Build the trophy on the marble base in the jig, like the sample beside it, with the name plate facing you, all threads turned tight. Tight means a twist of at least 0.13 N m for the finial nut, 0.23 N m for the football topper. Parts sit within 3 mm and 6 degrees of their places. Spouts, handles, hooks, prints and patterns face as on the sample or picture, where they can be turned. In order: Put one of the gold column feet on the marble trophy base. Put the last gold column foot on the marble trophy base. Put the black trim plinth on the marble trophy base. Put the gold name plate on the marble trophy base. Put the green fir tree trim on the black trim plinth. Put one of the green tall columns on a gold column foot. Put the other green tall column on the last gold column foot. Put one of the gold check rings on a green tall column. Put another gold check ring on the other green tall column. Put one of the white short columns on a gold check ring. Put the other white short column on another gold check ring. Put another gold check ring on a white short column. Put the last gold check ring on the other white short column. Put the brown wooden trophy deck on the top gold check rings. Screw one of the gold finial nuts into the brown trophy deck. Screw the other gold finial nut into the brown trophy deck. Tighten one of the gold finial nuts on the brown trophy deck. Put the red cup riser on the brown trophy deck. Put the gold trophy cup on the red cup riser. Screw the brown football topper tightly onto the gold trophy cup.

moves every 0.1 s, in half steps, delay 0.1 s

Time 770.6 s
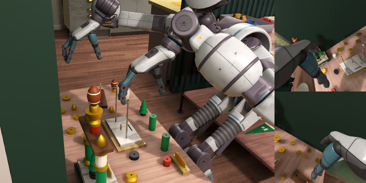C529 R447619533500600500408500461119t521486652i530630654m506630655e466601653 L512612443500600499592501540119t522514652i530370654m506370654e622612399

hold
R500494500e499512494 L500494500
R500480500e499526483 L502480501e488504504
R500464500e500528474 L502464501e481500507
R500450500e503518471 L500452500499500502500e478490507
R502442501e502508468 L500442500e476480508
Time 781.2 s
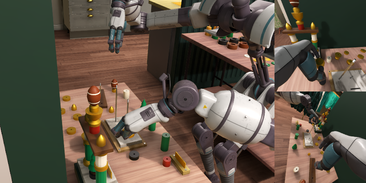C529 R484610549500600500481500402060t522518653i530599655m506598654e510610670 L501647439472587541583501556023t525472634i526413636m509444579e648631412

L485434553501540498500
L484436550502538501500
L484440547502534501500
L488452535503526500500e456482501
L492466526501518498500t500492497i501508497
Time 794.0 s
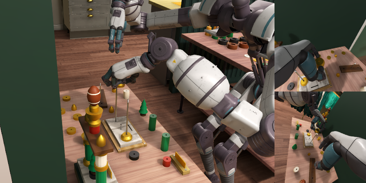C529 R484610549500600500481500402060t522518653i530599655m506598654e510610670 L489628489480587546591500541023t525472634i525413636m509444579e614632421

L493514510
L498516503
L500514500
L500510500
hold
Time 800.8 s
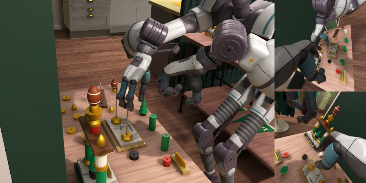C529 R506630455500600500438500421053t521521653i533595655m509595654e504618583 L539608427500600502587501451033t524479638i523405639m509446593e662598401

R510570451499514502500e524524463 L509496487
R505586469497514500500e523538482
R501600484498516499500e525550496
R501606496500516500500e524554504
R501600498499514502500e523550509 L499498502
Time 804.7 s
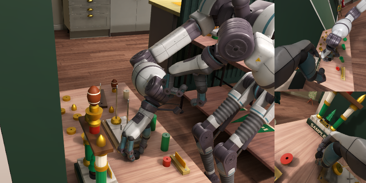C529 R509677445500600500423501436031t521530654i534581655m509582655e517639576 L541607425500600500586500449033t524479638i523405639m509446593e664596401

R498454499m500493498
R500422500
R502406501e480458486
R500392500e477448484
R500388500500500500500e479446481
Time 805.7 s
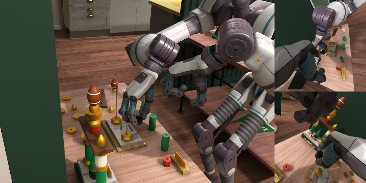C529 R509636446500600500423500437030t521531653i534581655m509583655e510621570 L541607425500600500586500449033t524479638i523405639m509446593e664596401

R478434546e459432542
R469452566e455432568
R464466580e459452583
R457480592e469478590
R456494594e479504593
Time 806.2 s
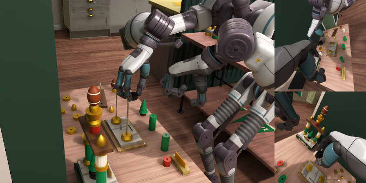C529 R502620459499600500423499437030t521531653i534581655m509583655e500605582 L541607425500600501586500449033t524479638i523405639m509446593e664596401

R458506585e486512586
R467524572e492518577
R477548554
R482564539
R490586522
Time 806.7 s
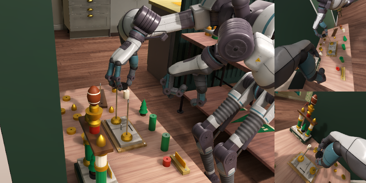C529 R493623479500600499423500437030t521531653i534581655m509583655e497609604 L541607425500600500586500449033t524479638i523405639m509446593e664596401

R493600510
R498602503e525566517
R499596502e523560516
R500576500e516542511
R500554500e510526510
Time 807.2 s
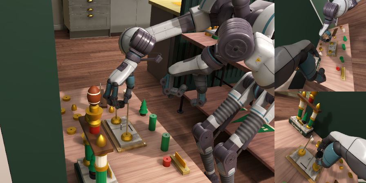C529 R492647483500600500423500437030t521531653i534581655m509583655e501623611 L541607425500600500586500449033t524479638i523405639m509446593e664596401

R500526500
hold
hold
hold
hold
R503514492
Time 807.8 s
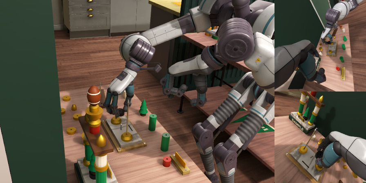C529 R492654483500600500423500437030t521531653i534581655m509583655e503627612 L541607425500600500586500449033t524479638i523405639m509446593e664596401

R505528486
R508540481
R507538483
R506532487
R503522492
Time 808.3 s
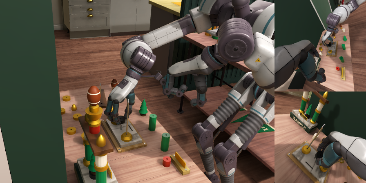C529 R493662479500600500423500437030t521531653i534581655m509583655e504630609 L541607425500600500586500449033t524479638i523405639m509446593e664596401

R502518497
R501516498e500502503
R500512500
hold
hold
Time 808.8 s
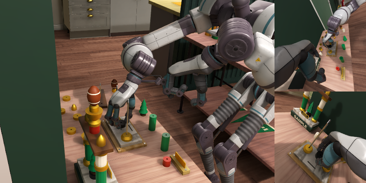C529 R494666479500600500423500437030t521531653i534581655m509582654e505632609 L541607425500600500586500449033t524479638i523405639m509446593e664596401

hold
R500514500
R500528500
R500532500
R500524500
R500512500
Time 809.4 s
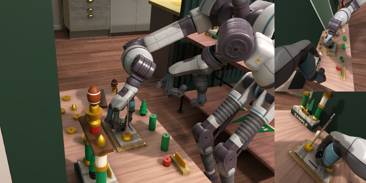C529 R494670478500600500423500437030t521531654i534581655m509582655e506634610 L541607425500600500586500449033t524479638i523405639m509446593e664596401

hold
hold
hold
Lt500501501i500499502m500500501
Ri499491497 Lt501506508i501491510m499498514
Lt503518514i503478514m498488538
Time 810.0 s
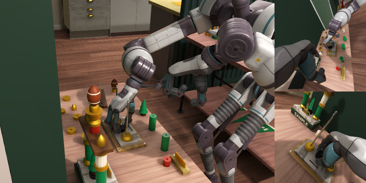C529 R494671478500600500423500437030t521531653i534581655m509582655e507635610 L541607425500600500586500449034t524480638i523404641m509446594e664596401

Lt499528513i507472511m499453556
Lt498526506m501429545
Li507492501m502447523
Lt498506499i504496500m502470502
Lt498503499i503496499m501487499
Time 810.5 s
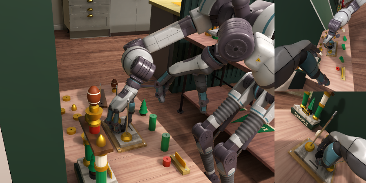C529 R494671478500600500423500437030t521531653i534580654m509582655e507635610 L541607425500600500586500449114t523511652i532373654m508381655e664596401

hold
Rt501512498i499494499m500494498 L500504500t499493501i500504501m500503500
R500504500t500504499i500498499m500498499 L503516502500492500500t500489502i500508501m500511500
R500502500t500499500i500501500m500501500 L507532505500484500500t500487501i500511501m500512500
L511550508500474500500t500488500i500510500m500511500
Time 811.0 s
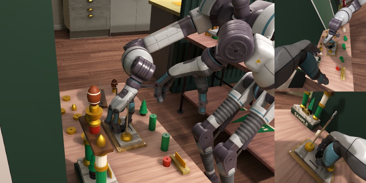C529 R494671478500600500423500437031t521531653i534581654m509583655e507635610 L541609425500600500588500452106t521505653i533377655m509380654e665596401

Rt500499500i500501500m500501500 L514564512500468500500t500489500i500510500m500510500
Rt500499500i500501500m500501500 L516572516500462500500t500489500i500510500m500511500
Rt500497500i500503500m500503500 L516576516500460500500t500489500i500511500m500511500
R500500500t500493500i499508500m500507500 L516576516500460500500t500489500i500511500m500511500
R500496500t500491500i499508500m500507500 L516576516499462502500t500489500i500511500m500511500
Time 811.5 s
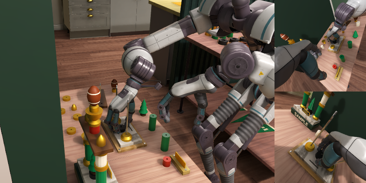C529 R494671478500600500423500437036t521529653i534584655m509586655e507635610 L544626428501600500598499482072t521487653i533394655m509396654e678594402

R500478500500498500500 L516576516499462502500t500491500i500511500m500511500e533486506
R500456500500496500500t500499500 L517578514500462500500t500491500i500511500m500511500e524490504
R500430500500490500500t500502500 L516576516500460500500t500492500i500511500m500511500
R500414500500486500500e477454498 L516578516500460500500t500491500i500511500m500511500
R500400500500482500500t500502500e474444499 L516572516500462500500t500491500i500511500m500511500
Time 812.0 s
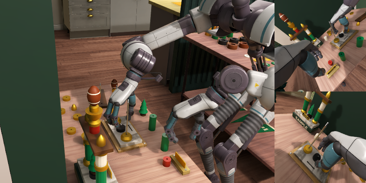C529 R494661479500600500426500433049t521523653i534591655m509592655e505631610 L548645432500600500599500517040t521473653i533411655m509414654e685592404

R500394500500482500500e475444497 L514566515500466500500t500490500i500511500m500505500
R500398507500482500500e479450502 L510550510498474499500t500491500i500506500m500505500
R499404516500482500500e480448508 L507538507498482499500t500497500i500504500
R495416531501480498500 L502518504498490499500m500501500
R493426544501480498500 L500506503500496500500t500497499i500503499m500502499
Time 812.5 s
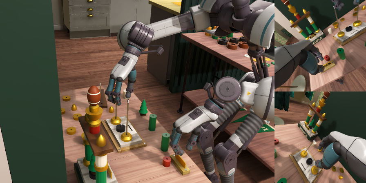C529 R494635480499600500438499422047t521524653i534591655m509592655e499618610 L551659435500600500592500540019t521462653i533423655m509423655e684597404

R491440562500482500500 Lt500499500i500501500m500501500
R489452575500482500500 Lt500497500i500501500m500501500
R489462590501482498500 Lt501493498i500503499m500503499
R486468600501482498500e505482601 L500500500t500499500i500499500m500499500
R485472605501482498500e510482607 Lm500499500
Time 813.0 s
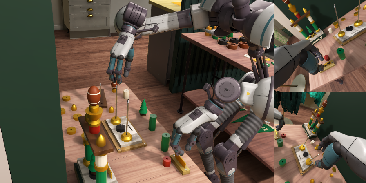C529 R491622499499600500452500413047t521524653i534591655m509592655e497611626 L551659435500600500591500540011t522457652i533426654m509425654e684598404

R485474605501480498500e515482604
R485474605501480498500e520484600
R485474605501482498500e525484600 Lt500501500
R484474603501482498500e528484596
R484474603501482498500e531480592
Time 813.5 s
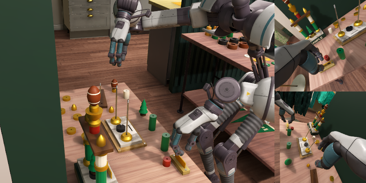C529 R488614525499600500467499406047t521524653i534591655m509592655e501606652 L551659435500600500591500540016t522460653i533424655m509424654e684598404

R486476597501482498500e532480586
R488478587501484498500
R489484568501488498500
R493490549502492497500
R494496525
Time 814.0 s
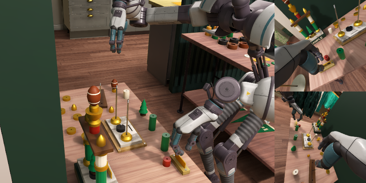C529 R485609547499600499480499402047t521524653i534591655m509592655e509602672 L551659435500600500591500540016t521460653i533424655m509424654e684598404

R497498508
R497500500500500500500
R500500500
hold
hold
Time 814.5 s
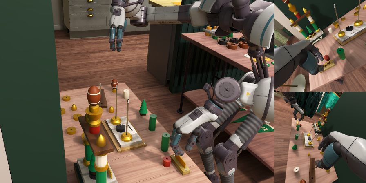C529 R484608549500600500481500402047t521524653i534591655m509592655e510601675 L551659435500600500591500540016t521460653i533424655m509424654e684598404

hold
L500516500
L497530500500498500500
L499540502
L499538502
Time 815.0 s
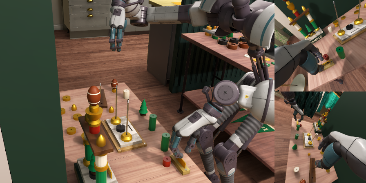C529 R484608549500600500481500402047t521524653i534591655m509592655e510601675 L550663435500600500591500541016t521460653i533424655m509424654e683599404

L500532500
L500524500
L500512500
hold
hold
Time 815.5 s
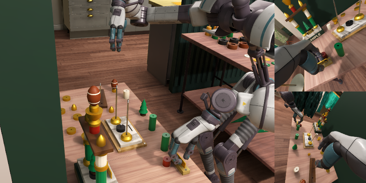C529 R484608549500600500481500402047t521524653i534591655m509592655e510601675 L550669435500600500591500541016t521460653i533424655m509424654e683602405

Lt500499500i500502500m500501500
Lt500496500i500505500m500504500
Li500505500
Lt500496500i500506500m500504500
Lt500496500i500506500m500504500
Li500501499m500504500
